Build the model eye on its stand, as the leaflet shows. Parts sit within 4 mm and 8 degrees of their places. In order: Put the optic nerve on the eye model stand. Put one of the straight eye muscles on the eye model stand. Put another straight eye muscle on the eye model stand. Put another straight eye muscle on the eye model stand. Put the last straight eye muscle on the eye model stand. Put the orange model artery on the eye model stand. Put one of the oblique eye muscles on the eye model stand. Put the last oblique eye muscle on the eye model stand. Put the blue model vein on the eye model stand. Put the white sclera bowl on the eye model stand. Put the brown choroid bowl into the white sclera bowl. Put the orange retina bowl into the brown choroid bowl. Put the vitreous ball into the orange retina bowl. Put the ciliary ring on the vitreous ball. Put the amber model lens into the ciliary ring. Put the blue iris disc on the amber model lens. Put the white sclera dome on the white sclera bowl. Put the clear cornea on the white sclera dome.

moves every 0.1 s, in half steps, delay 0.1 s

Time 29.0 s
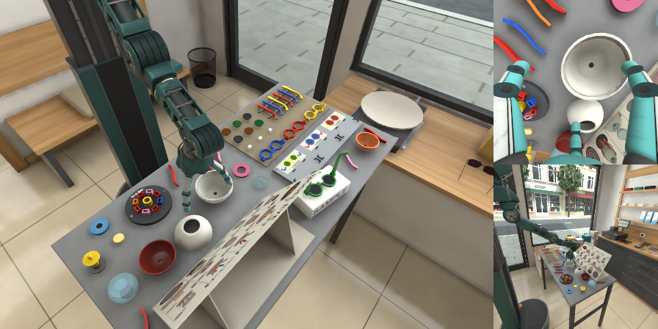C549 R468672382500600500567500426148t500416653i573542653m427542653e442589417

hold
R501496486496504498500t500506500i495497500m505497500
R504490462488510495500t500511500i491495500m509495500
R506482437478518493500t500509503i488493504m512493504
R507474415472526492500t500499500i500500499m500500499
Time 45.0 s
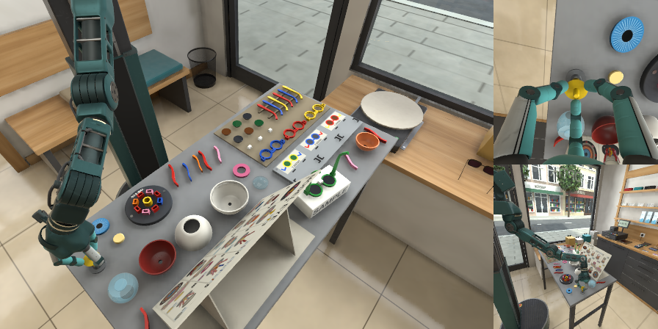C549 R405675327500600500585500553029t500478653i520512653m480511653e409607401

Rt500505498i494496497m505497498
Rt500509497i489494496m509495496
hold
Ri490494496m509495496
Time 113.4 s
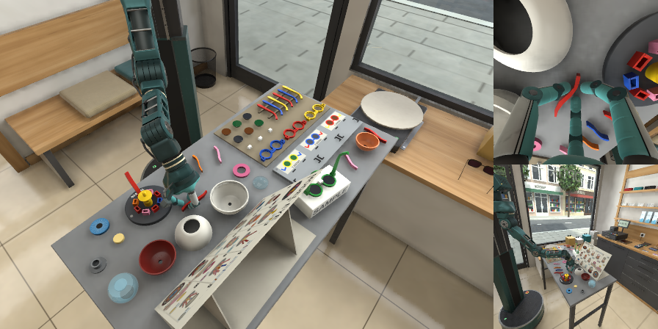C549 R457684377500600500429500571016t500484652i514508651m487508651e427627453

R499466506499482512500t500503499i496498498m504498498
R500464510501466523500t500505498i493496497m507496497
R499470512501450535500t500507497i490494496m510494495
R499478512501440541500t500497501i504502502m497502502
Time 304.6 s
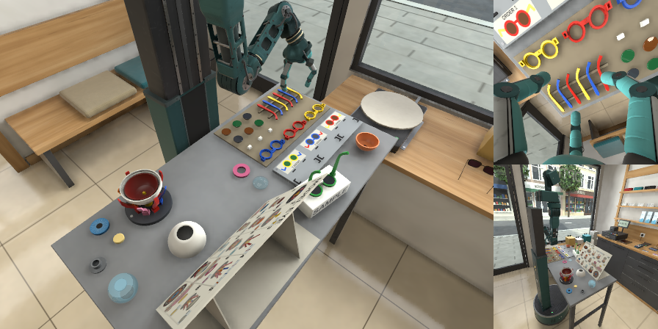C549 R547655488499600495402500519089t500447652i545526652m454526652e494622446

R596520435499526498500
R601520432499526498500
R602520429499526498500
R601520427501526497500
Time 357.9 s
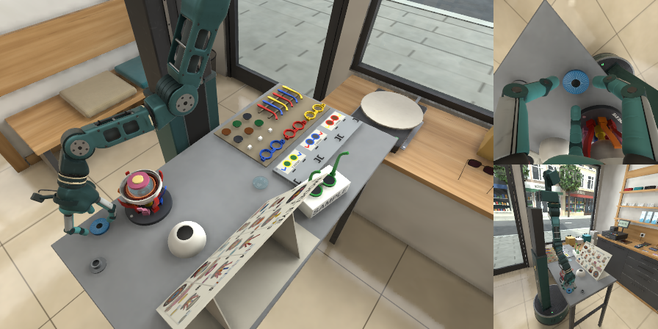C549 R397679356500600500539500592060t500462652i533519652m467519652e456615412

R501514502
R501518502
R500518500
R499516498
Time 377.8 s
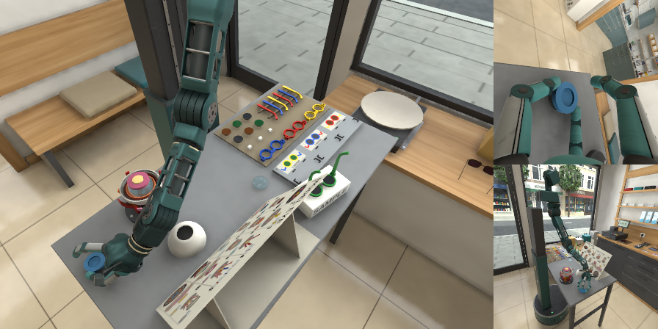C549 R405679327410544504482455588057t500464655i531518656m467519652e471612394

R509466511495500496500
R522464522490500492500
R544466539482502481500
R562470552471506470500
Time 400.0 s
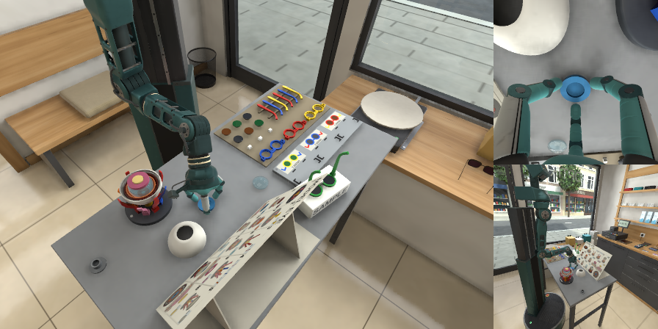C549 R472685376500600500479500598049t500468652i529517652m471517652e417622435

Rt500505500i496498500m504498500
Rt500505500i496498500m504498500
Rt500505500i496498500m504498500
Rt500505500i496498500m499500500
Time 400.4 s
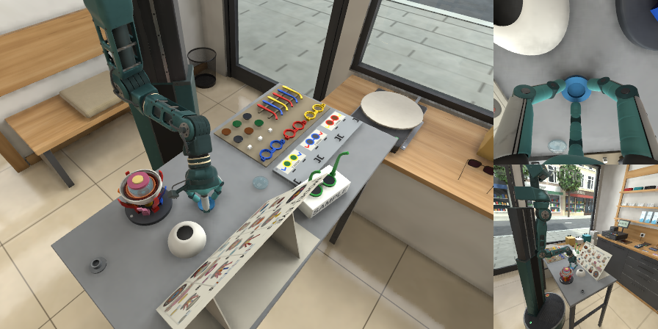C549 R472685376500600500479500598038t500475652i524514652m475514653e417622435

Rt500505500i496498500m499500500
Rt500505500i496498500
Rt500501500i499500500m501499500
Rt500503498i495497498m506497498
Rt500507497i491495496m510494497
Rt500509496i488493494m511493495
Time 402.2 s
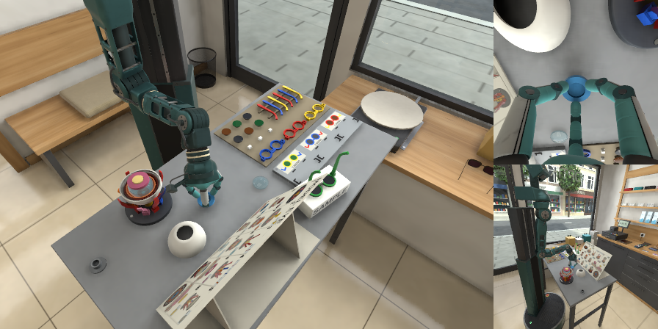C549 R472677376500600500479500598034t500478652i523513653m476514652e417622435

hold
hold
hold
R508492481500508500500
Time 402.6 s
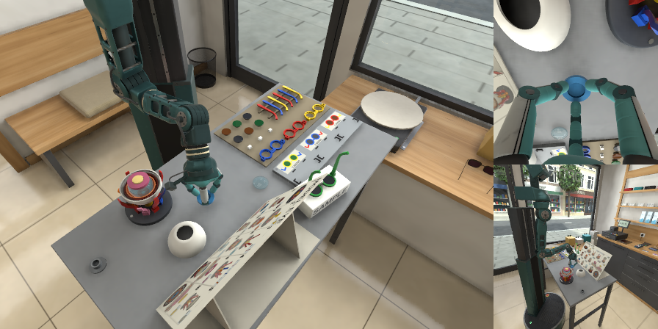C549 R472676376500600500479500598034t500478652i523513653m476514652e417622435

R514482458502516500500
R512470437502524500500
R502464423502530498500
R487462416503530496500
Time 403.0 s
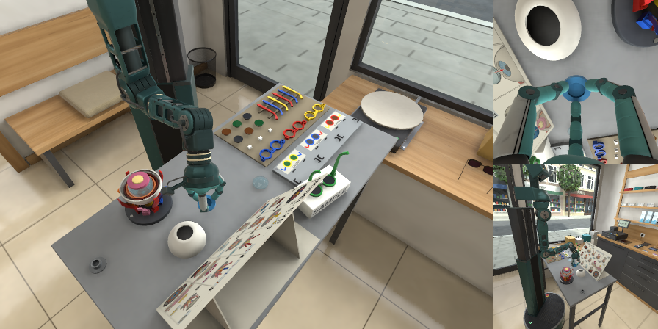C549 R474671364501600502495498600034t500478652i523513653m476514652e427623427

R470466413503530496500
R458476413503528496500
R451488415504524499500
R444500418508522501500
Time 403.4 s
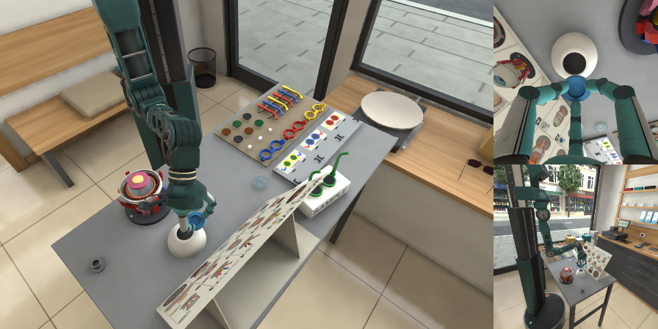C549 R466666346504600505516495599034t500478652i523513653m476514652e433622416

R440506419507522503500t500506497i491495496m509495496
R435514427509522508500t500507497i490494495m510494496
R429522436510520510500t500508497i488493495m511494496
R419524452510520514500
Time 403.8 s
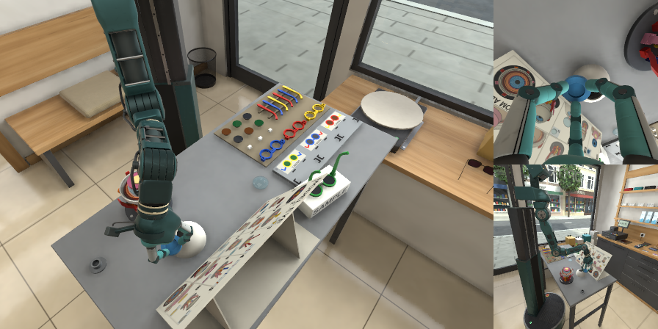C549 R449669329500599513534488593034t500478652i523513653m476514652e435619402

R413520465510518520500
R407512476512514523500
R404504482512514523500
R403504486514514521500
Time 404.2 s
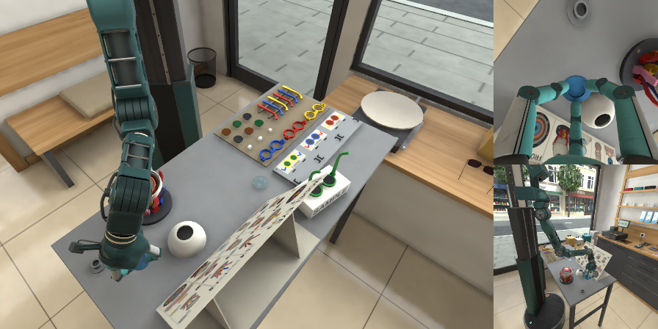C549 R428672324487596523546485587034t500478652i523513653m476514652e433616392

R405508484517514519500
R414512482517512516500
R426516482515510509500
R451522489509506504500
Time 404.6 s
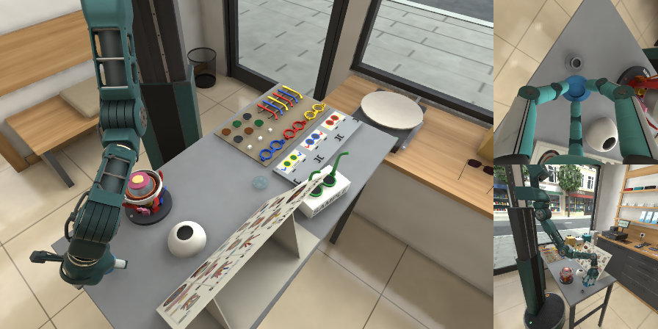C549 R411675321481591536555479581034t500478652i523513653m476514652e429610381

R472528495504504503500
R490518498502502502500t500507497i490494496m509495496
R500506500t500505498i492495497m508496497
R502500498
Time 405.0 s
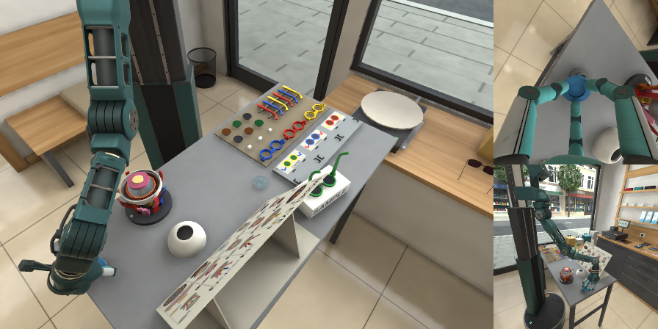C549 R409678321481590538556479580034t500478652i523513653m476514652e428607377

hold
R500502500
R498510500
R498518498
R498518498
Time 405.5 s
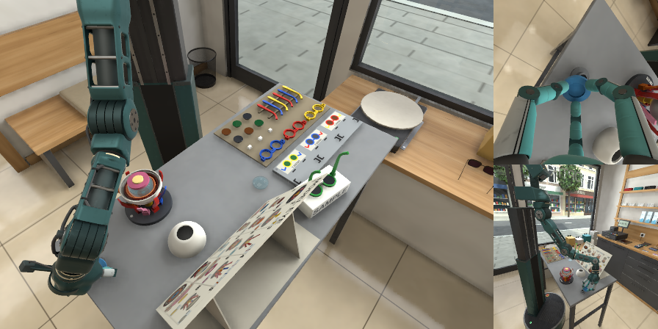C549 R409680320481591538556479580034t500478652i523513653m476514652e428607376

R498514498
R500510500
R500506500
hold
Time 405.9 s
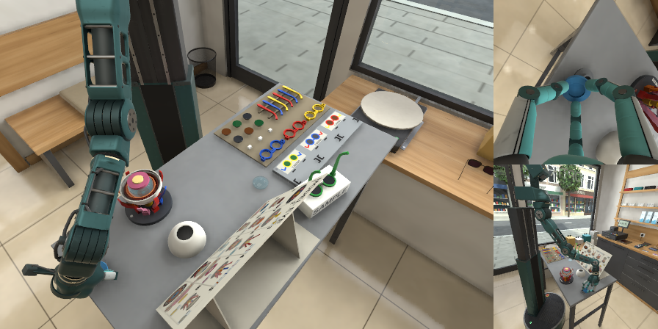C549 R408682320481591538556479580034t500478652i523513653m476514652e428606375

hold
hold
Rt500503498i494496497m506496497
R500498500t500495500i500500499m500500499
R500498498t500487500i508504500m494504500
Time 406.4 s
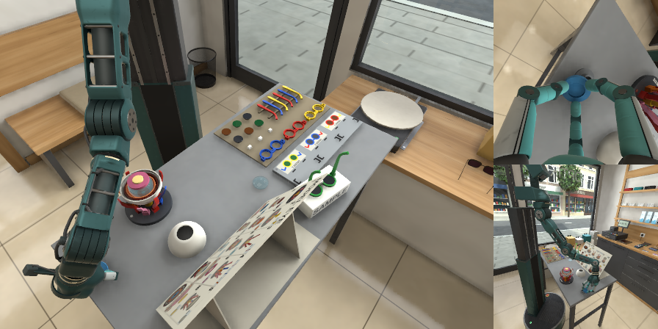C549 R408682320481591538556479580035t500477652i523513652m476514652e428606375

R500498498t500485500i511506500m491505500
R502496498t500489500
R502496498
R502494498
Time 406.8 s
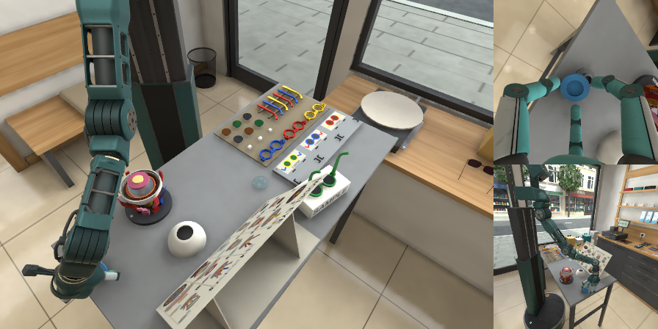C549 R409682320481591538556479580059t500462652i533519652m468519652e428606375

R501492496
R503488496
R503484494
R503482493
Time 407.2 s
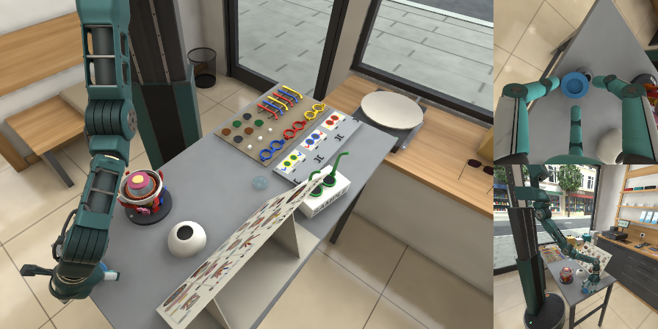C549 R409679319481591538556479580060t500462652i533519652m467519652e428606375

R504480491
hold
hold
R500500502
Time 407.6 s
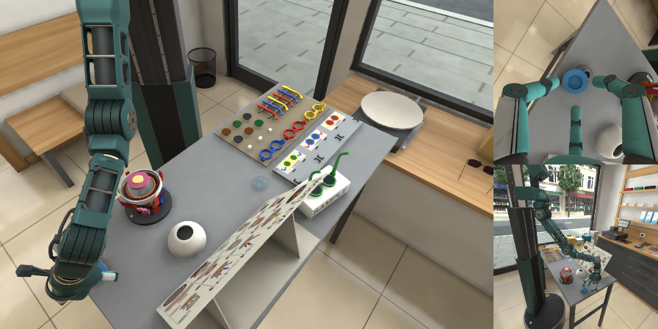C549 R410677318480591538556479580060t500462652i533519652m467519652e429605374

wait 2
R500488500t500497500i503502500m497502500
R500476500498504498500t500494500i505503500m495503500
R499470504496520491500
R499472508493540484500
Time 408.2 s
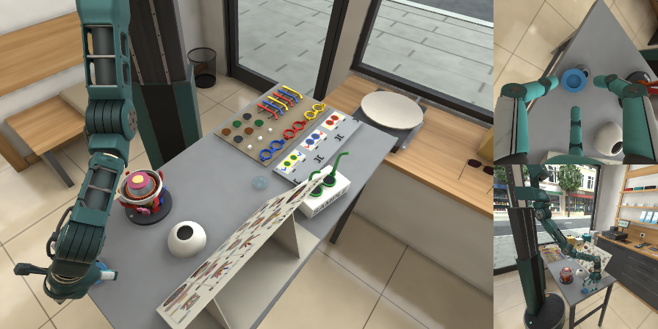C549 R410673318483591537558479579067t500458652i536521652m464521652e428606375

R498478510492556478500
R498486512490568476500
R496492509491572474500
R498496512491572472500
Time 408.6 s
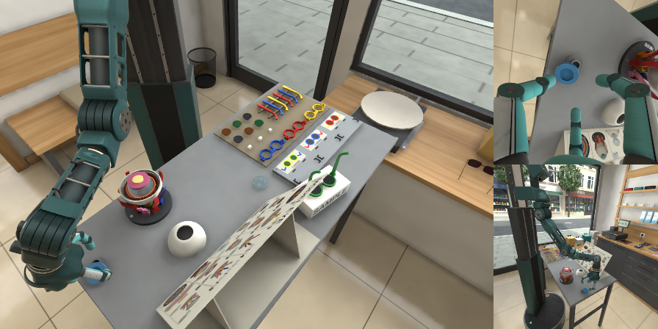C549 R410669320513594531583472549071t500456652i538522652m462522652e422606376

R500496512493572472500
R500496512495572473500
R498496512495572471500
R498500512496570469500
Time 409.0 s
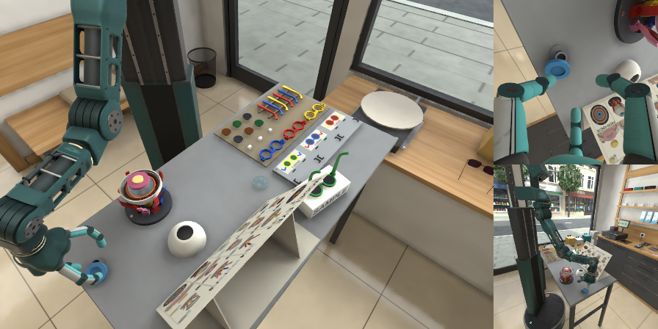C549 R411668322545589510589455503071t500456652i538522652m462522652e415609382

R498500510498570469500
R499500508500570467500
R499500508500570465500
R499502506501570464500
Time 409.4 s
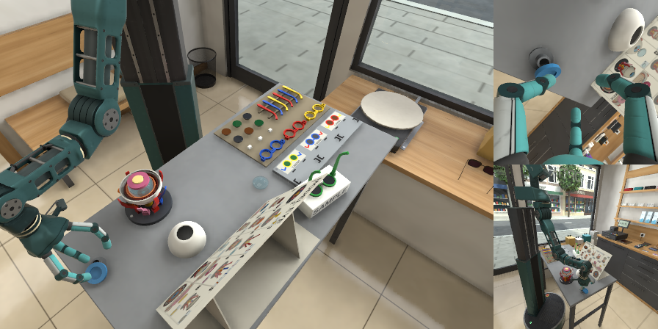C549 R411668323562576479566435462071t500456652i538522652m462522652e411614390

R499504506503568464500
R497504504503566462500
R498504502504566460500
R496506501504566458500
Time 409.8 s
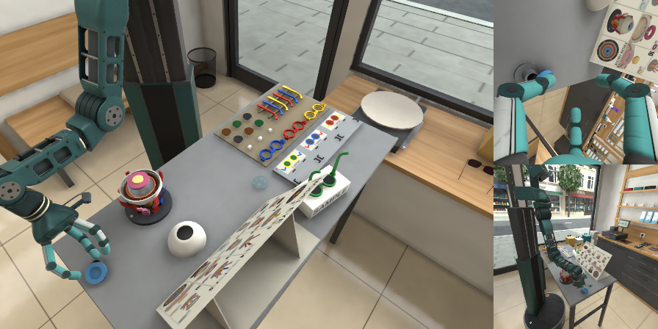C549 R411668323561556445513424437071t500456652i538522652m462522652e411618400

R496510501504564456500
R496512501504564456500
R496512499502562456500
R496512497503560454500
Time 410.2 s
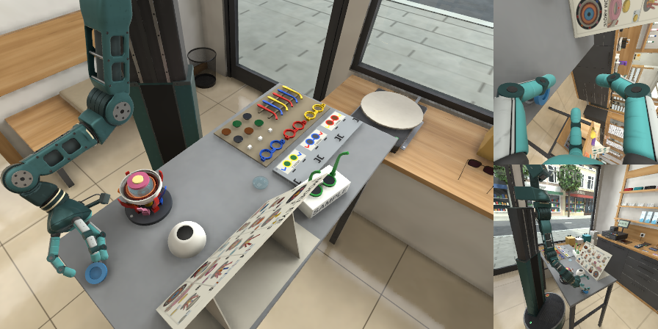C549 R410670322547543423464429439071t500456652i538522652m462522652e414621410

R494512499502554456500
R496514499501548462500
R496522499501536472500
R496528501502524480500
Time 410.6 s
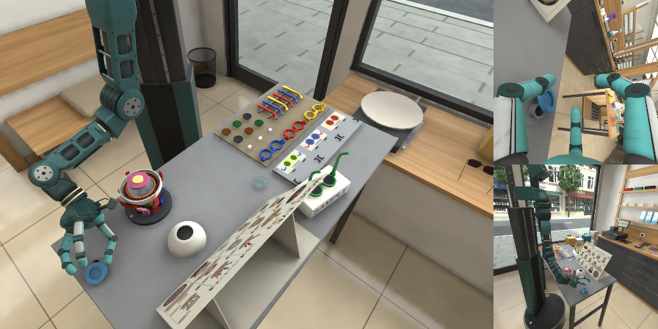C549 R408673321524532408423449462071t500456652i538522652m462522652e418622416

R498520502500512490500
hold
R500502500500500500500
R500500500
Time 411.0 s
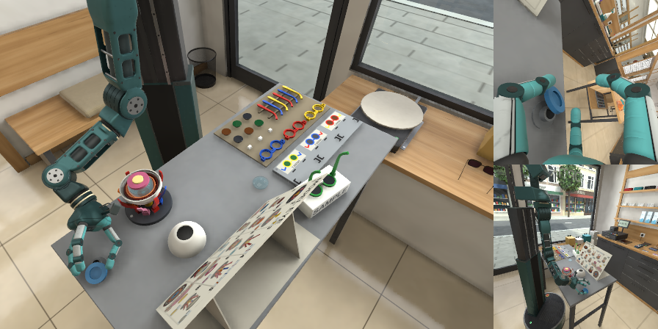C549 R407676321520531407419452466071t500456652i538522652m462522652e418622416

R500500500500500500500
R500506500
R502514500
R502518500
R500520500
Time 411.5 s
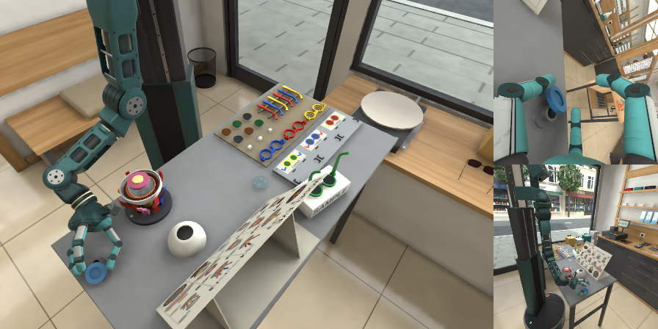C549 R408678321520531407419452466071t500456652i538522652m462522652e418622416

R500518500
R500514500
R500510500
R500506498
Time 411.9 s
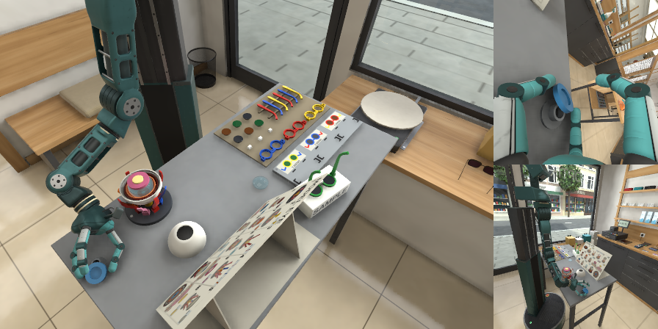C549 R408681321520531407419452466071t500456652i538522652m462522652e416622414

R500504500
hold
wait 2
Rt500503502m502499501
Rt500504501
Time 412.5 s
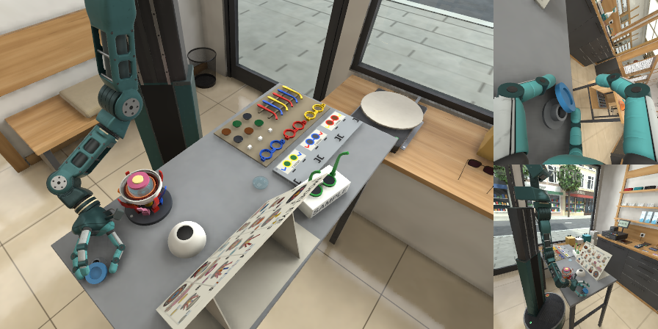C549 R407682321520531407419452466071t500456652i538522652m462522652e416622414

Rt500504501m506497499
Rt500505501m506497499
Rt500505501m506497499
Rt500506500m506497498
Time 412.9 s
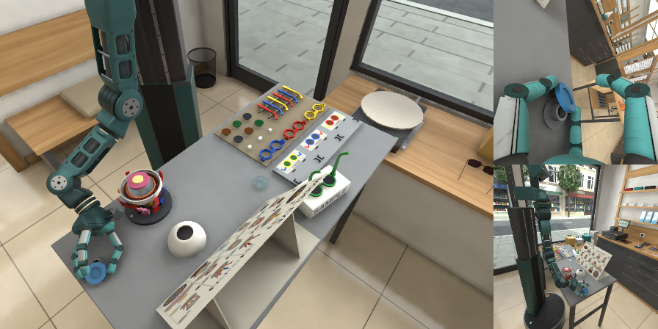C549 R407682321520531407419452466064t500461654i538522652m467519652e416622414

Rt500506500
Rt500506500
Rm505497499
hold
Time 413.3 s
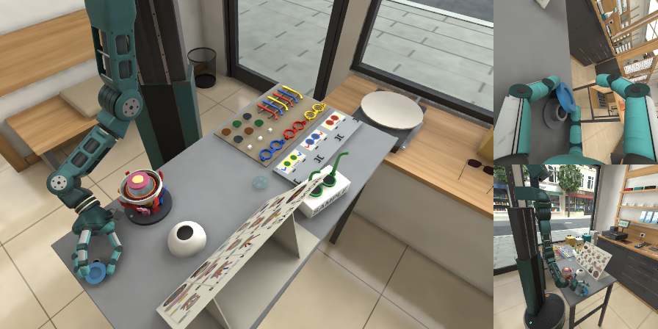C549 R407682321520531407419452466062t500463655i538522652m468519651e416622414

hold
R500496500m506496499
R500492500
R500486500
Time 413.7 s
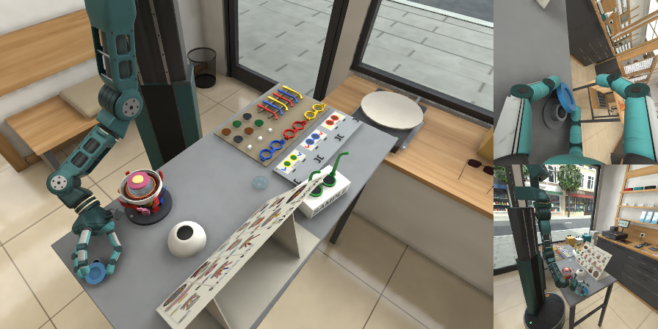C549 R407681321520531407419452466062t500464655i538522652m468519652e417622414

R500482500
R500476500
R500474500
R500482500
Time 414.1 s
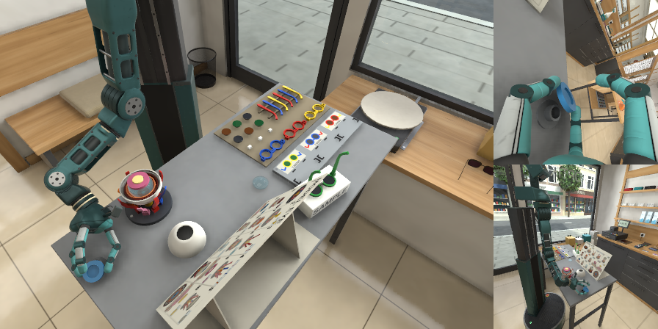C549 R407677321520531407419452466062t500464655i538522652m468519652e418622416

hold
hold
hold
R501496494507502493500
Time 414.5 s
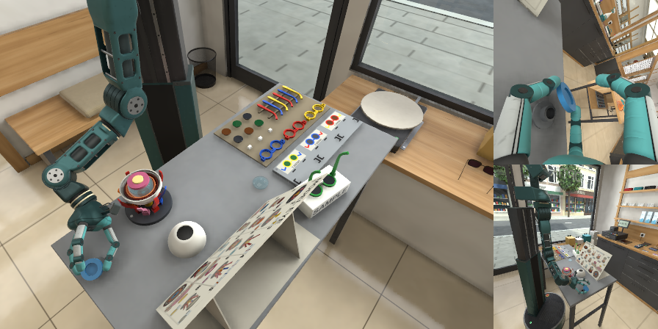C549 R407676321520531407419452466062t500464655i538522652m468519652e419622417

R502494490519506485500
R504488489532510482500
R506486489540512481500
R508486487545514480500
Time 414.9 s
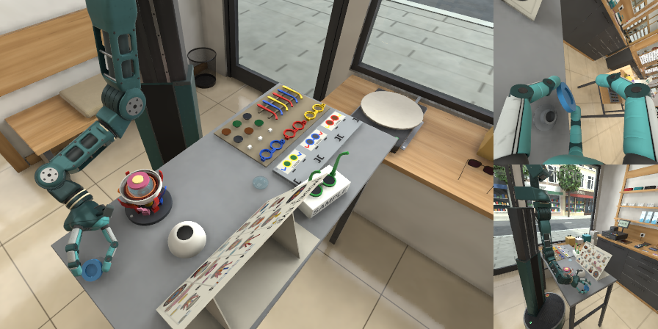C549 R408674319519551416411473464062t500464655i538522652m467519652e418622414

R509488485548514481500
R513490486550514483500
R515492485552514485500
R517492487552514485500
